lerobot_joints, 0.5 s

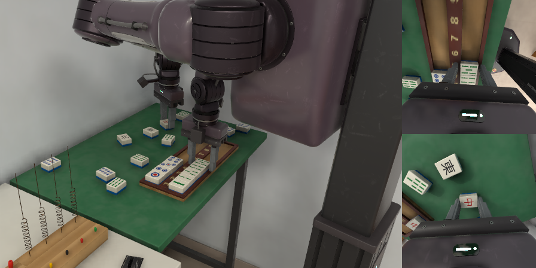R joints 96 24 -132 75 -53 15 -108, 557 -199 21, 0 0 -100, 95 -31 0, 39. L joints 87 -2 -113 102 -68 -8 113, 308 -62 28, 0 0 -100, -99 -17 0, 52. Torso joints 746. Base. Camera -237 686 568, 53 -72 -44, -78 -62 6
{"right_j1.pos": 96.4, "right_j2.pos": 23.9, "right_j3.pos": -131.6, "right_j4.pos": 74.9, "right_j5.pos": -53.1, "right_j6.pos": 15.1, "right_j7.pos": -108.4, "right_grip.pos": 35, "left_j1.pos": 86.7, "left_j2.pos": -2.1, "left_j3.pos": -113.2, "left_j4.pos": 101.8, "left_j5.pos": -67.8, "left_j6.pos": -8.0, "left_j7.pos": 112.8, "left_grip.pos": 47, "t1.pos": 745.5, "forward.pos": 0.0, "left.pos": 0.0, "turn_left.pos": 0.0}

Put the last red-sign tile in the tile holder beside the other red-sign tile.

{"right_j1.pos": 97.6, "right_j2.pos": 27.8, "right_j3.pos": -125.5, "right_j4.pos": 78.4, "right_j5.pos": -59.7, "right_j6.pos": 12.7, "right_j7.pos": -110.9, "right_grip.pos": 27, "left_j1.pos": 89.1, "left_j2.pos": -0.8, "left_j3.pos": -110.9, "left_j4.pos": 104.3, "left_j5.pos": -69.8, "left_j6.pos": -6.1, "left_j7.pos": 113.9, "left_grip.pos": 47, "t1.pos": 745.0, "forward.pos": -0.2, "left.pos": 0.0, "turn_left.pos": 0.0}
